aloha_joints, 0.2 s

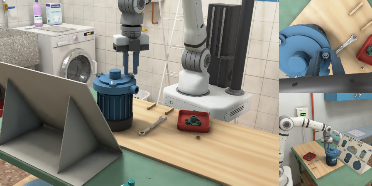R joints -9 15 97 0 68 -56, 551 74 201, 0 0 -100, -90 43 0, 21. Torso joints 422. Base. Camera 1234 792 493, -67 -66 -35, -71 71 3
[-0.149, 0.262, 1.694, 0.001, 1.189, -0.980, 0.19, 0.422, 0.000, 0.000, 0.000]

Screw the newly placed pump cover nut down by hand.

[-0.151, 0.262, 1.696, -0.002, 1.188, -1.517, 0.19, 0.422, 0.000, 0.000, 0.000]
